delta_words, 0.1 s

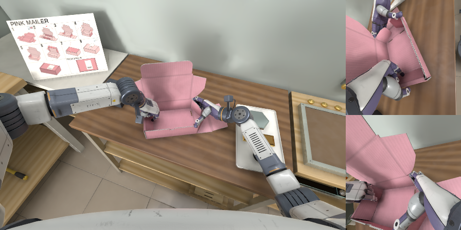R 79 601 440, -90 42 -12, -6 16 99, 96, tips 15 -37 106, 21 129 107, 4 131 108, -12 131 104, -31 125 83. L -118 616 411, -33 94 1, -88 -30 -37, 20, tips 15 -25 124, 15 -77 126, 6 -44 74, -10 -40 66, -21 -39 60. Base. Head 0 55. Camera 658, 0 81 58, 100 0 0

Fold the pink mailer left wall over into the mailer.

R down 5 tipaway 1t490505503i499500500m500499500r500500500l500500500 L left 2 down 1 away 1 tipaway 1 tipright 1 close 4t500496500i500502500m500500501r500501500l500500501 B500500500
